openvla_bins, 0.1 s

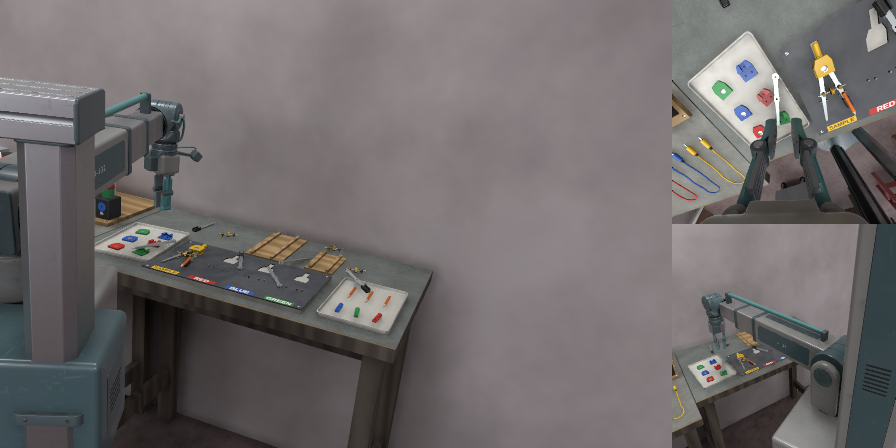R -450 -55 1495, -13 94 31, 72 30 -62, 19. Base. Camera 607, 13 -94 -31

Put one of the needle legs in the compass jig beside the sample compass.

127 132 130 128 128 128 49 128 128 128
